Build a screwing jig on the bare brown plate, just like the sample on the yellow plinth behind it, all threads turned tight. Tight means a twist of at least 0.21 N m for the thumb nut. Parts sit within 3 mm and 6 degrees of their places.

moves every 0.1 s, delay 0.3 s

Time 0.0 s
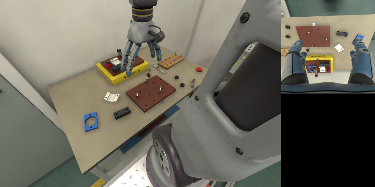C547 R498566348501600500422500437126t518426647i518574647m482574647r482426647e525467265

hold
B500498502
B500491509
B500481518
B500470528
B499461536
B498453545
B497446552
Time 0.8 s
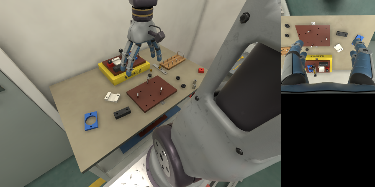C547 R498566348501600500422500438126t518426647i518574647m482574647r482426647e525467265

B495440559
B491436563
B487433568
B484431570
B481431572
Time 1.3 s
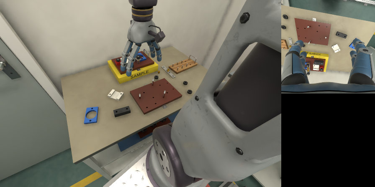C547 R498566348501600500422500438126t518426647i518574647m482574647r482426647e525467265

B478433572
B476437572
B474442569
B473448566
B474454561
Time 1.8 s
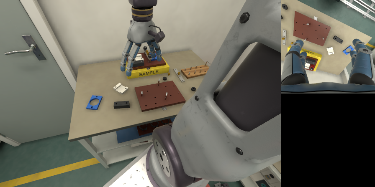C547 R498566348501600500422500438126t518426647i518574647m482574647r482426647e525467265

B476461555
B478468547
B480475540
B484481531
B489487522
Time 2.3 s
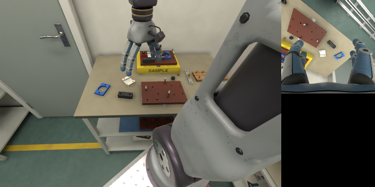C547 R498566348501600500422500438126t518426647i518574647m482574647r482426647e525467266

B494492512
hold
hold
hold
hold
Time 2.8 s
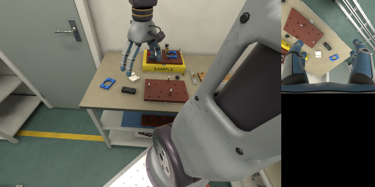C547 R498566348501600500422500438126t518426647i518574647m482574647r482426647e525467265

hold
R503501501500502500500t500503500i500497500m500497500r500503500
R507503502500504500500t500506500i500494500m500494500r500506500
R514505504500507500500t500509500i500491500m500491500r500509500
R521508506500510500500t500510500i500490500m500490500r500510500
R534512510500515500500t500509500i500490500m500490500r500510500
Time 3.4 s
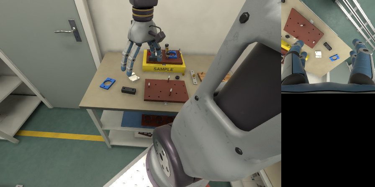C547 R499567349501600500420500440125t518429647i518570647m482570647r482430647e525467266

R545516513500518500500t500507500i500489500m500489500r500511500
R553518513500519499500t500505500i500489500m500489500r500511500
R555519512501517499500t500505500i500489500m500489500r500511500
R556519511501516499500t500506500i500489500m500489500r500511500
R557519511500516499500t500507500i500489500m500489500r500511500
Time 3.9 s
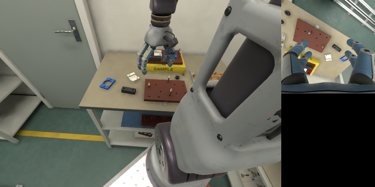C547 R517573353500600499408499461095t518443647i518554647m482554647r482446647e523466270

R557518510500516499500t500508500i500489500m500489500r500511500
R557518508501515499500t500509500i500489500m500489500r500511500
R557518506501515499500t500509500i500488500m500488500r500512500
R557519506500515498500t500509500i500490500m500490500r500510500
R557519505500514498500t500509500i500495500m500495500r500505500
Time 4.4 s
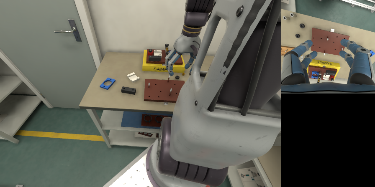C547 R545582358499600500401499488068t518454647i518538647m482538647r482462647e525467282

R557520504500514499500t500510500i500496500m500496500r500504500
R558520503500515499500t500507500
R558520502500515499500t500506500
R557520501500515499500t500503499i500497499m500497499r500503499
R556520501500515499500t500503500i500500499m500500499r500500499
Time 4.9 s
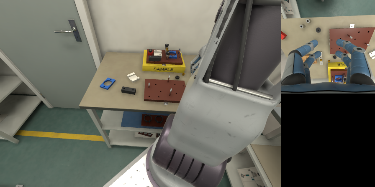C547 R573592360499600500401499514044t518468647i518528647m482528647r482472647e536470297

R556521500500516499500t500502500
R556522500500516499500i500501500m500501500r500499500
R556523499500517499500
R555523498500517499500
R555524497500518499500
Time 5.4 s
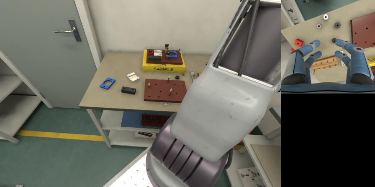C547 R601602360499600500408500540038t518472647i518527646m482527646r482473646e554477308

R554525498500518499500
R552525498500519499500
R548524497501519499500
R538521497501517500500
R527517498500514500500
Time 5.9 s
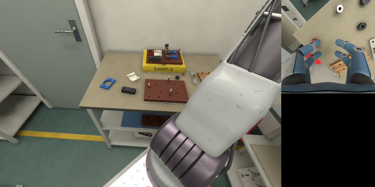C547 R628615359500600499425500566039t518473647i518527646m482527646r482473646e573489315

R517513499500509499500
R510510499500506499500
R505506499
R503504500
hold
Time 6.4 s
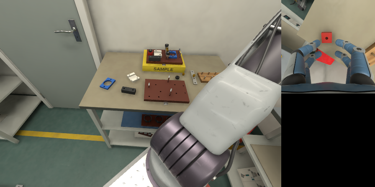C547 R641623358500600500440500580039t518473647i518527646m482527646r482473646e583497317

hold
hold
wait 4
R499504499
R498508499
R497513498500499500500
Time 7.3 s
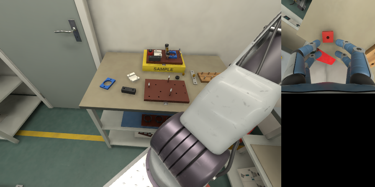C547 R642624358500600500441500581039t518473647i518527646m482527646r482473646e584498317

R497514498
R498514498
R500511499
R500508500
R500505500
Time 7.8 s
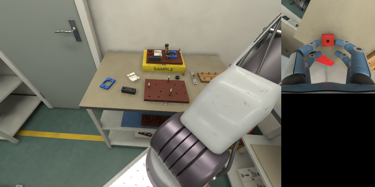C547 R641630357500600500440500580039t518473647i518527646m482527646r482473646e586500318

hold
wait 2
Rt500504500i500497500m500497500r500503500
Rt500506500i500496500m500496500r500504500
Ri500496500m500496500r500504500
Rt500506500i500496500m500496500r500504500
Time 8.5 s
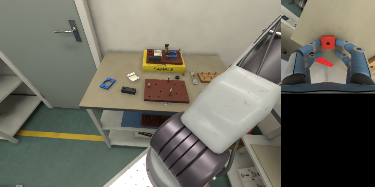C547 R641632357500600500440500580037t518473647i518527646m482527646r482473646e587501319

Rt500500499i500501500m500496500r500504500
Rm500496500r500504500
Rt500504499i500495499
Rt500509498i500490497m500494498r500506498
Rt500512497i500485496m500490496r500510496
Ri500485495m500490496r500510496
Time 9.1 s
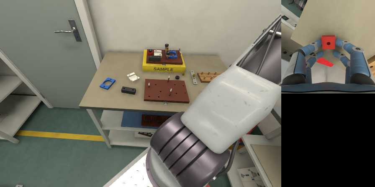C547 R641632357500600500440500580033t518477646i518526647m482520646r482480646e587501319

Rt500511497i500484496
R500498500
R500495500m500499500r500501500
R500492500
R498491500
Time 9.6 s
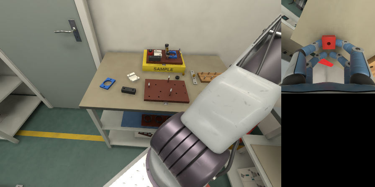C547 R641632357500600500440500580029t518480647i518525646m482510642r482490642e586501319

R495490501500501500500
R488489502500503500500
R479487504500505500500
R468486506500507500500t500510497i500485496m500501501r500499501
R456486508500508500500
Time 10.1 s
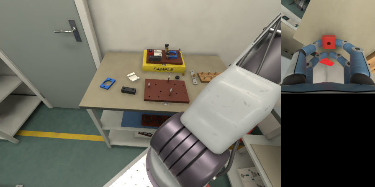C547 R640628357500600500441500581029t518480647i518525647m482509642r482491642e584498318

R449487509500509501500
R446489510500509501500t500509497i500487496m500501500r500499500
R446490510500508501500m500502500r500498500
R445491510500508500500t500508497i500488497
R445492510500508501500
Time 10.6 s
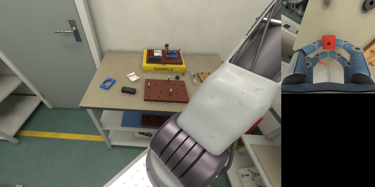C547 R620621361500600500452500588029t518480647i518525647m482510643r482490643e570489317

R445493510500508501500t500510497i500486496m500499500r500501500
R446493510500508501500t500511496i500485495m500498499r500502499
R446493510500508501500i500484495m500497499r500503499
R446494510500507501500
R445495510500507501500i500485496m500499500
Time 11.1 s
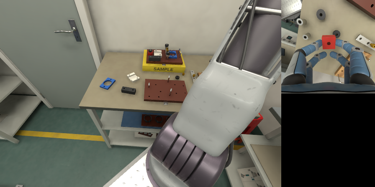C547 R593617366501600500465500594029t518480647i518525647m482511643r482489643e554481317

R445496510500508501500
R445496510500508501500
R445496510500508501500
R445496510500508501500
R445498510500508501500
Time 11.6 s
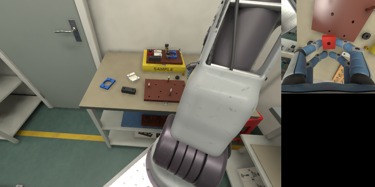C547 R566614371500600500478501598029t518480647i518525647m482509643r482491642e540477317

R445498511501508501500
R445499511501508501500
R445499510500509501500
R449501509500509501500
R457503508500508501500
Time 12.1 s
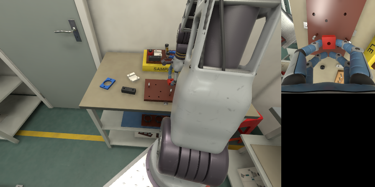C547 R538613376500600500492500600029t518480647i518525647m482509643r482491642e528476317

R468504506500506501500
R479505504500504501500
R488504502500503500500
R494503501
R498502501
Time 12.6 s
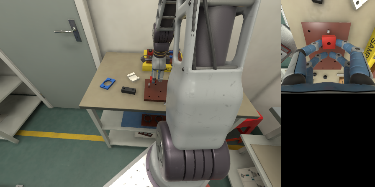C547 R517614380500600500505500600029t518480647i518525647m482509643r482491642e519478321

hold
hold
hold
hold
hold
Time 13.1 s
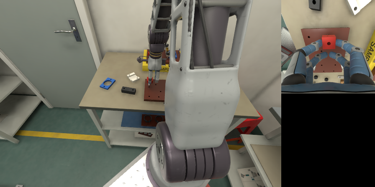C547 R515615381500600500507500600029t518480647i518525647m482509643r482491642e519478322

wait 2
R499501499
R498503498
R498505497
R498505498
R499506499
R500506500
R501506500
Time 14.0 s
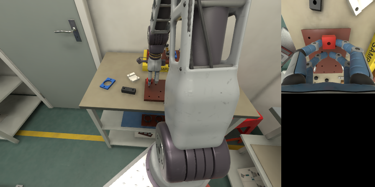C547 R514617380500600500507500600029t518480647i518525647m482509643r482491642e518479322

R500506500
R500506500
R500506500
R500506500
R500507500
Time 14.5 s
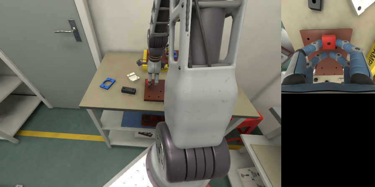C547 R514620380500600500507500600029t518480647i518525647m482509643r482491642e518480325

R500507499
R500506499
R500506500
R500506501
R500506500
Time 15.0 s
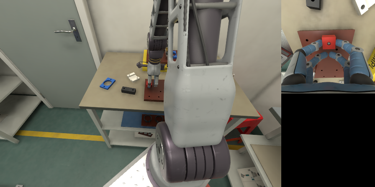C547 R514623379500600500507500600029t518480647i518525647m482509643r482491642e518481327

R500506500
R500506500
R500505500
hold
hold
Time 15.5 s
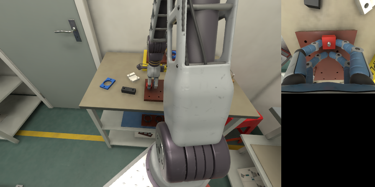C547 R514626380500600500507500600029t518480647i518525647m482509643r482491642e518483330

hold
R500501500t500505498i500492498
Rt500501500i500499500
R500501500t500499500i500501500m500501500r500499500
hold
Rt500499500i500501500m500502500r500498500
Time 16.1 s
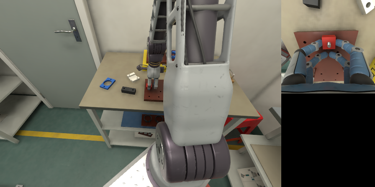C547 R514627379500600500507500600030t518479647i518525647m482509643r482491642e518483330

Ri500501500m500502500r500498500
R500497500t500496500i500505500m500505501r500495501
R500493500t500494500i500505500m500512503r500488503
R500486500t500495499m500513503r500487503
R501482501500499500500i500500499m500511503r500489503
R504477503500492500500r500493502
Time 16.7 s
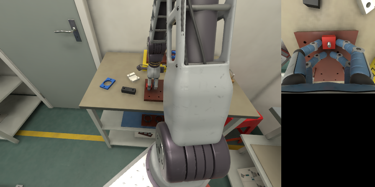C547 R514626379500600500507500600040t518474647i518530647m482515644r482485643e518483329

R509475507500483500500i500497500m500504501r500496501
R519476513500470500500t500501500i500497500
R528480520500461500500
R535487525500456500500r500499500
R538492528500455499500
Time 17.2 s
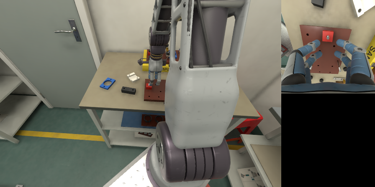C547 R518615382500600500485500599041t518472646i518529647m482526647r482474647e520479322

R540498529500454499500
R540501529500454499500
R540505529500454499500
R539508529501454499500
R538514528501455499500
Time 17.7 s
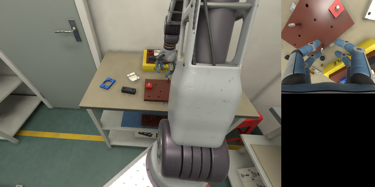C547 R536611396500600500420500560039t518473646i518528647m482527647r482473647e529482328

R536518526500456499500
R529521521500461499500
R521520515500468500500
R512518508501480500500
R506515505501490500500
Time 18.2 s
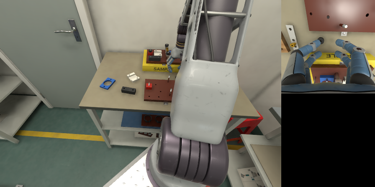C547 R554618409500600499401500489039t518473646i518528647m482527647r482473647e538492341

R502510502501496499500
R501506501
hold
hold
hold
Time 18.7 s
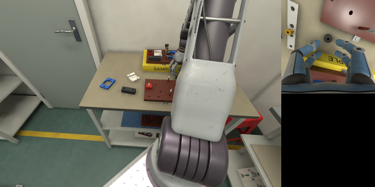C547 R558625411500600500405500469039t518473646i518528647m482527647r482473647e541497345

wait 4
R500505500500505500500t500503500i500497500m500497500r500503500
R501510499500509500500t500502500i500496499m500496499r500504499
R501515499500511500500t500505499i500491498m500490498r500510498
R502515499500509500500t500501500i500498500m500499500r500501500
R501513500500506500500t500502500i500497500m500497500r500502500
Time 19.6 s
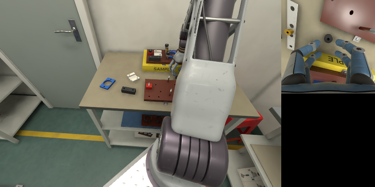C547 R558626411500600500404500473036t518474646i518526647m482526647r482474647e541498346

R501508500t500499501i500503501m500504501r500497501
R500503500i500502501
R500501500
hold
hold
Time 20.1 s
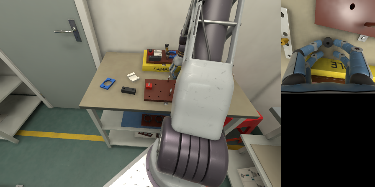C547 R558632411500600500401500484030t518477646i518523646m482522646r482478646e542500348

Rt500504500i500496500m500497500r500503500
Rt500505500i500495500m500495500r500504500
Rt500505500i500495500r500504500
Rt500505500i500495500m500495500r500504500
Rt500500499i500499500m500495500r500504500
Rt500501499i500498499m500499500r500502500
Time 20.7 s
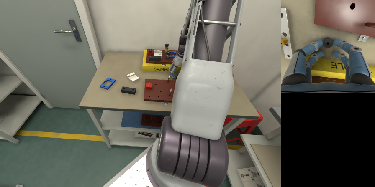C547 R558632411500600500401500484024t518480647i518521647m482520646r482480646e542500348

Rt500505498i500493497m500496498r500504498
Rt500509498i500488496m500492497r500508497
Rt500511497i500485495m500489496r500511496
hold
R500499500i500485495
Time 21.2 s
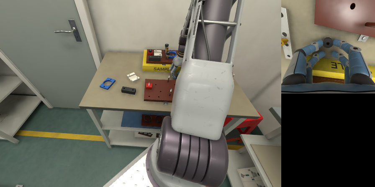C547 R558632411500600500401500484022t518481646i518519646m482514645r482486645e542500348

R500498500
R500496500
R500494500
R500490500
R499487499500499500500
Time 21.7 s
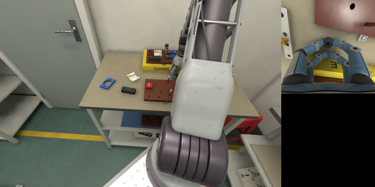C547 R558632411500600500401501484021t518482647i518519646m482507643r482493643e541500348

R495481497500496500500
R490475495500490500500
R480468489500482500500
R467466482499475500500
R455469475499470500500
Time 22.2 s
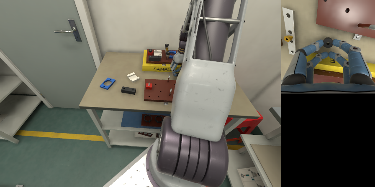C547 R557624410501600501402501478021t518482647i518519646m482507643r482493643e540495343

R449476472499468500500
R447484469500467500500
R446490469500467500500
R445496469499467501500
R445501469499466501500
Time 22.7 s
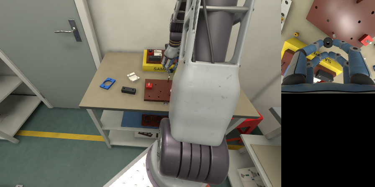C547 R535610398501600500425501434021t518482647i518519646m482507643r482493643e528483329

R450507472499468500500
R458511477500471500500
R470513484500478501500
R482512490500486501500
R492510495500493501500
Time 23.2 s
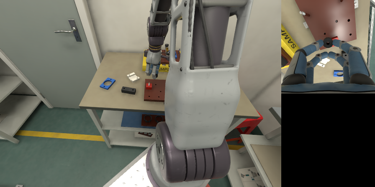C547 R510611384501600500472500404021t518482647i518519646m482507643r482493643e517478321

R497507498500497500500
R499504499
hold
hold
hold
